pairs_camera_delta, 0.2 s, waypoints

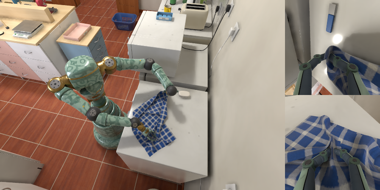R 81 279 922, 74 63 24, -46 73 -50, 0, tips 0 -6 96, 0 5 96. L 184 -21 1092, -2 3 100, -4 100 -3, 0, tips 0 -2 94, 0 -11 96. Camera 1784, -3 -56 -83

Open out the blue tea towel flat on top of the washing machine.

R: position x=+0 y=+1 z=+1 grip=-1 thumb thumb_x=+0 thumb_y=+18 thumb_z=-12 index index_x=+0 index_y=-28 index_z=-23 | L: position x=+0 y=+0 z=+0 thumb thumb_x=+0 thumb_y=-14 thumb_z=-11 index index_x=+0 index_y=+26 index_z=-16
